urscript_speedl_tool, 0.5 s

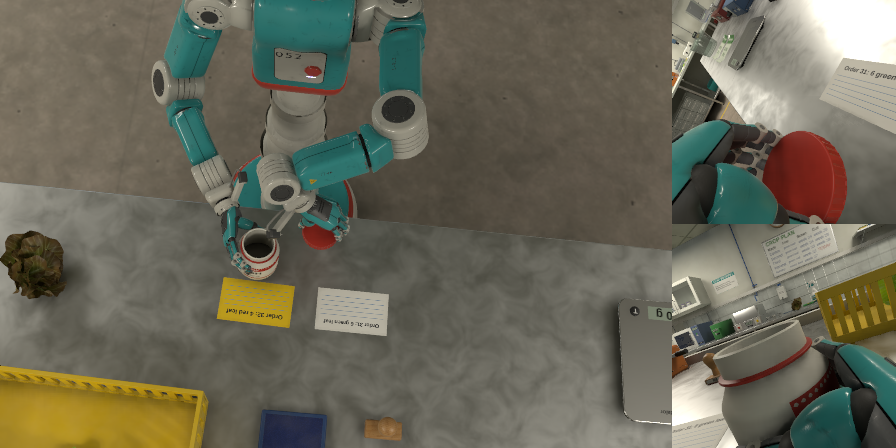R -17 1271 430, 87 16 -47, -44 -20 -88, 63, tips 8 0 82, 14 76 76, 2 74 81, -9 72 79, -19 70 66. L 81 1217 446, 0 100 0, -97 0 25, 55, tips 10 2 82, 14 -63 83, 3 -63 83, -9 -59 80, -18 -60 72. Camera 1337, 8 93 35, 100 -9 0

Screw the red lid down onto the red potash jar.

speedl(in_tool([0.024, -0.116, 0.080, 0.10, 0.02, -0.02]), a=5) # right
rq_move(54) # right
set_thumb([0.002, -0.002, 0.001]) # right
set_index([-0.002, 0.002, 0.000]) # right
set_middle([0.000, 0.000, 0.000]) # right
set_ring([-0.001, 0.000, 0.000]) # right
set_little([0.000, 0.000, 0.000]) # right
speedl(in_tool([-0.009, 0.020, -0.021, 0.00, -0.01, -0.69]), a=5) # left
rq_move(94) # left
set_thumb([0.000, 0.000, 0.000]) # left
set_index([-0.002, -0.001, -0.002]) # left
set_middle([0.000, 0.000, 0.000]) # left
set_ring([0.003, 0.001, 0.000]) # left
set_little([0.000, 0.000, 0.000]) # left
